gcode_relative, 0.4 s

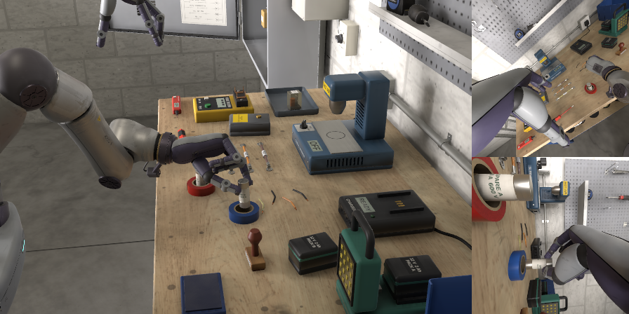R 621 -98 77, 56 -65 -51, 83 43 36, 0, tips 16 36 136, 24 67 137, 5 32 79, -11 28 71. L 429 175 311, 0 0 -100, -99 11 0, 106, tips 17 12 136, 28 -115 137, 6 -116 138, -18 -116 134. Camera 461 -1052 615, 14 88 -44, 98 -17 -3

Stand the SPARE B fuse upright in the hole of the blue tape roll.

T1 G91 G1 X-0.6 Y1.1 Z-8.3 A-0.3 B1.1 C0.0 S0.0
T1 M100 (thumb) 0.9 0.8 -0.7
